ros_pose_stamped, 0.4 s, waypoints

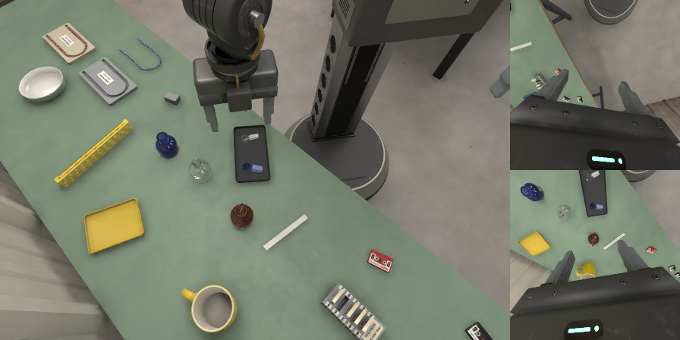R 413 -480 293, 1 0 -100, -1 100 0, 79. L 456 -35 348, -1 -1 -100, -2 100 -1, 92. Camera 719 -492 707, -45 5 -89, 14 99 -2
right_pose: {position: {x: 0.4132, y: -0.4803, z: 0.2931}, orientation: {x: -0.004, y: 1.000, z: 0.002, w: 0.005}}
right_gripper: {position: 0.0789}
left_pose: {position: {x: 0.4560, y: -0.0351, z: 0.3484}, orientation: {x: 0.012, y: -1.000, z: 0.006, w: 0.005}}
left_gripper: {position: 0.0918}

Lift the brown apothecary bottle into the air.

right_pose: {position: {x: 0.4250, y: -0.4873, z: 0.2595}, orientation: {x: -0.054, y: 0.997, z: 0.016, w: 0.057}}
right_gripper: {position: 0.0459}
left_pose: {position: {x: 0.4625, y: -0.0692, z: 0.3241}, orientation: {x: 0.117, y: -0.989, z: 0.070, w: 0.057}}
left_gripper: {position: 0.0850}
